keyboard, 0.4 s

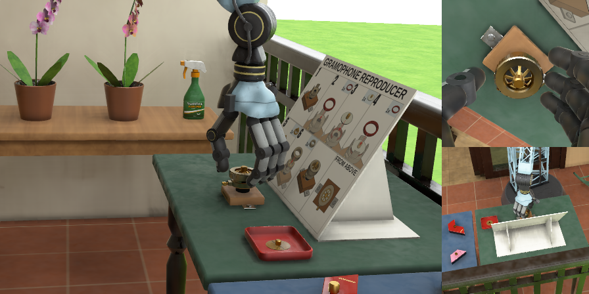R 63 388 1284, -1 100 0, 79 1 -61, 69, tips 0 -48 176, 30 45 178, 0 45 178, -30 44 178. Camera 453, 1 26 96, 100 -5 0

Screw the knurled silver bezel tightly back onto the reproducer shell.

> r1 s2 q48 x1
